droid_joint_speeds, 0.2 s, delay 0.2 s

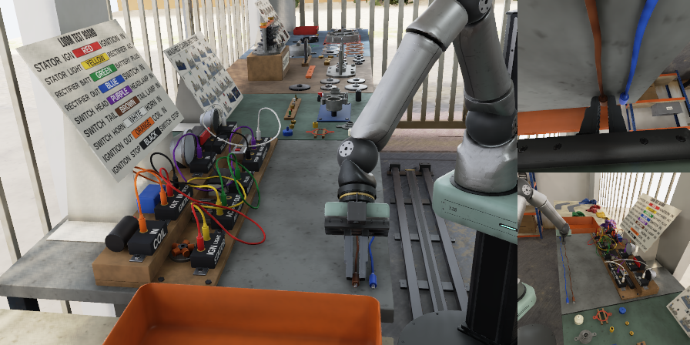R joints -9 31 -15 113 98 37 54, 639 77 16, 58 47 -67, -63 78 0, 10. Torso joints 424. Base. Camera 1241 560 527, -59 -71 -39, -75 65 -5

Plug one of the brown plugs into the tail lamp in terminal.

[-0.28, -0.20, -0.38, -0.40, -1.65, 0.30, 1.47, 1.00, 0.000, 0.000, 0.000, 0.00]
